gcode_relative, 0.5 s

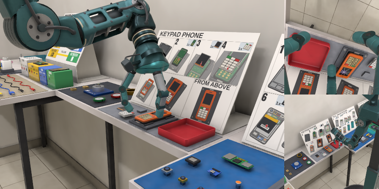R 416 -112 90, 0 0 -100, 33 94 0, 82, tips 0 -49 152, 42 24 153, -42 24 153. Base. Camera -103 -568 310, 71 66 -26, 67 -74 -2

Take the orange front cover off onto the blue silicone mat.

G91 G1 X0.2 Y0.2 Z-0.5 A0.1 B0.0 C0.5 S81.9
M100 (base) 60.6 5.2 10.2
